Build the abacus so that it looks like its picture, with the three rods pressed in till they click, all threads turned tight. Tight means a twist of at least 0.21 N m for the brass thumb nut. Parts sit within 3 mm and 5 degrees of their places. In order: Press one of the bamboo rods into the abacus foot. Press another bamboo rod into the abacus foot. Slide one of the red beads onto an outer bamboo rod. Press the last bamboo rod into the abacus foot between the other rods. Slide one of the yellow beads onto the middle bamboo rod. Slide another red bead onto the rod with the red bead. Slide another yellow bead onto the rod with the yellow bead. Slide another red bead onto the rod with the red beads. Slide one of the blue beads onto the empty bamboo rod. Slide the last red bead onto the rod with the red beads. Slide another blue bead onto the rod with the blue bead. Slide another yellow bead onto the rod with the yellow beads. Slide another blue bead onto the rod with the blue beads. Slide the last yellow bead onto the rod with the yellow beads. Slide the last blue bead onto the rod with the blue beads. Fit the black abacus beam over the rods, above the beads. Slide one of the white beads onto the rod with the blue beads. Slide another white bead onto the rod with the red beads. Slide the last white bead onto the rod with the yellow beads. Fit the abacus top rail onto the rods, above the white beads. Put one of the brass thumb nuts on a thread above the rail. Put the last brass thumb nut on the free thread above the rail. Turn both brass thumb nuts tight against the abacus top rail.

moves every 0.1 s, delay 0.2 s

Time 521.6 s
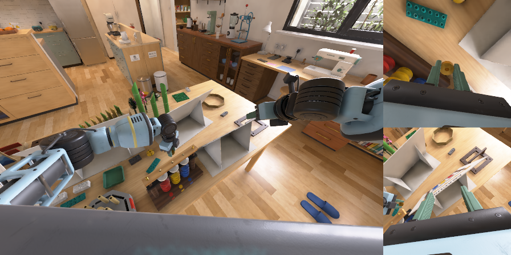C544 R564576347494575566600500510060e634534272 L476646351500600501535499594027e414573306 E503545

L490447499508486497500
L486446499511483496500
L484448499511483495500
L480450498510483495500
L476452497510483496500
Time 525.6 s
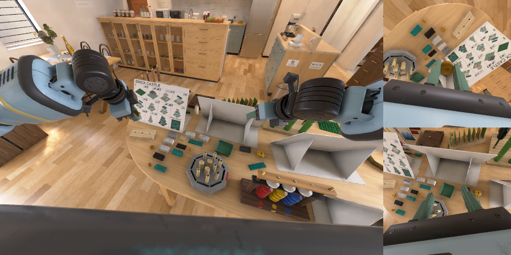C544 R564576347494575566600500510060e634534272 L450577347502591542470460587027e381547291 E503545

B496504524
B498502515
B499501507
B501501507
B502502516
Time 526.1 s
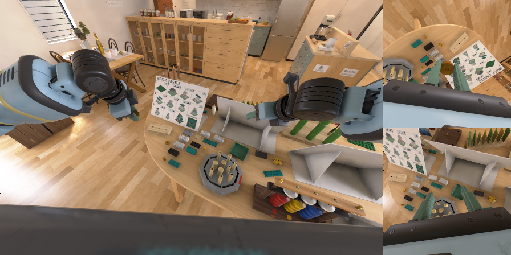C544 R564576347494575566600500510060e634534272 L450577347502591542470461587027e381547292 E503545

B503503529
B504505540
B506506550
B507508560
B507508567
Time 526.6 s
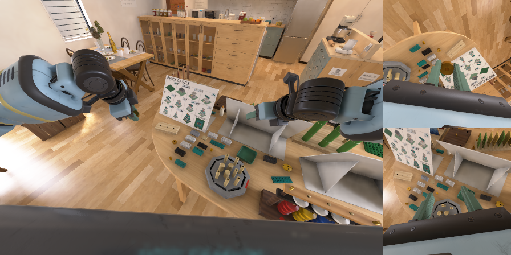C544 R564576347493575566600500510060e634534272 L449576347502591542470460587027e381546291 E503545

B508509572
B508509576
B508510579
B508510579
B508509576
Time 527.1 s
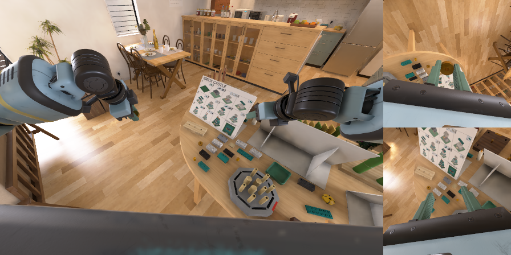C544 R564576347494575566600500510060e634534272 L449576347502591542470460587027e381546291 E503545

B508509573
B507508567
B506507560
B506506551
B505505542
